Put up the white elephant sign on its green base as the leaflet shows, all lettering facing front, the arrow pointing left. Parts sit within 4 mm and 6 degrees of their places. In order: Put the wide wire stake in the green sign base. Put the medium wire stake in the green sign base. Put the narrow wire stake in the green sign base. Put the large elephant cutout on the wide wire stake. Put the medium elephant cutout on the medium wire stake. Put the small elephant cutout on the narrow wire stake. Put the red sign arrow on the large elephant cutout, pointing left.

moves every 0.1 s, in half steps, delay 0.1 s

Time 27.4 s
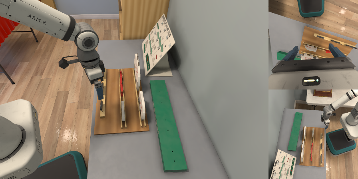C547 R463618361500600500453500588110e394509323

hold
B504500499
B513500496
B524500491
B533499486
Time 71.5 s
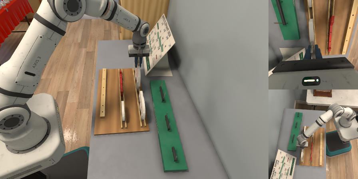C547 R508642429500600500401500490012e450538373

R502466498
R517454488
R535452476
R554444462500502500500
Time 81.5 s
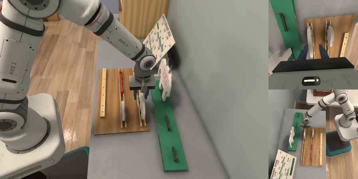C547 R511644371500600501401500490040e448524344

R518542502
R510552503
R502548500
R502534500
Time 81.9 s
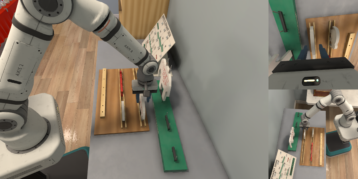C547 R514651371500600501401500490040e453527346

R500518500
hold
hold
R500498500500500500460
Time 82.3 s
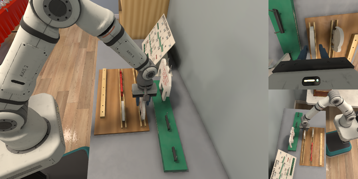C547 R515656371500600501401500490040e455530347

hold
hold
hold
hold
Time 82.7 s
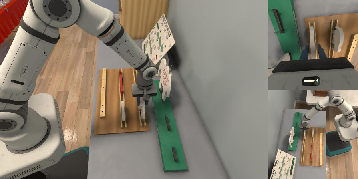C547 R515656371500600501401500490026e455530347

hold
hold
hold
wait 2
R500484500
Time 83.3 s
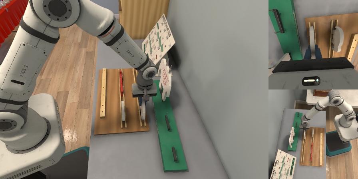C547 R515656371500600501401500490011e455530347

R502466498
R513448492
R528438485
R546436464500502500500
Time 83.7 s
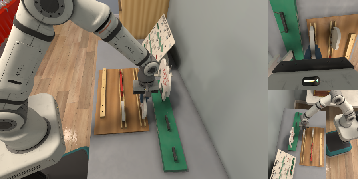C547 R516648370500600501401500490011e453527345

R558440445
R565446432500504500500
R566450430
R569452434500504500500
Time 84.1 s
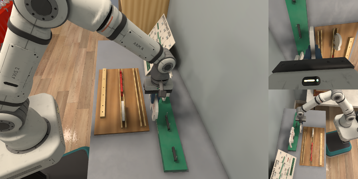C547 R530635357500600501400500492011e454526337

R574452441
R578454457498504500500
R576458477
R565470507500502498500
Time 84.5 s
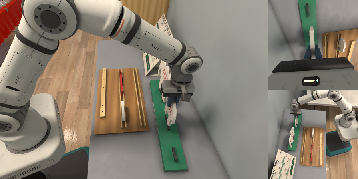C547 R544626348499600501400499494011e459530334

R551484526
R531506529
R514524517
R503530506
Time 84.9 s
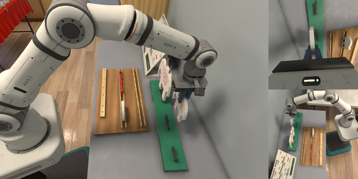C547 R553625352500600501400500494011e466536336

R500522502
R498512500
R500504500
hold
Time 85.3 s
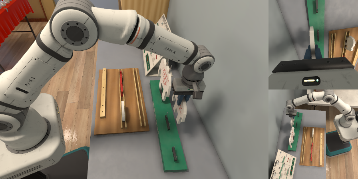C547 R553629353500600501400500495011e468538336

hold
hold
R488504499
R476506499
R470506497
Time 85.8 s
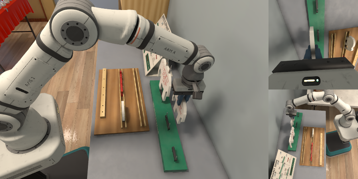C547 R552630352500600501400500495011e466536336

R470504497
R474508499
R478508501
R486506500
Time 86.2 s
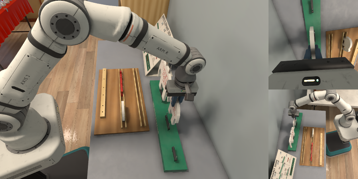C547 R547631352500600501400500495011e463534336

R494502499
hold
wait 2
R498500500
hold
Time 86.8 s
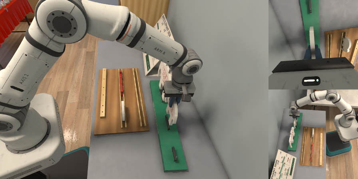C547 R545632352500600501400500495011e463533336

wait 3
R500500500
R500504500
R500508500
R500510500
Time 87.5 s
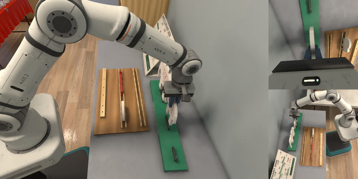C547 R545633352500600501400500495011e463533336

R500510500
R502510500
hold
hold
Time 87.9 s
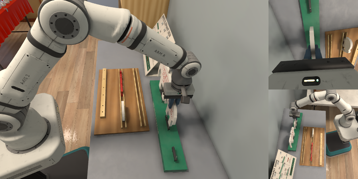C547 R545635352500600501400500495011e464534336

hold
hold
hold
R502512500500500500509
R504522500
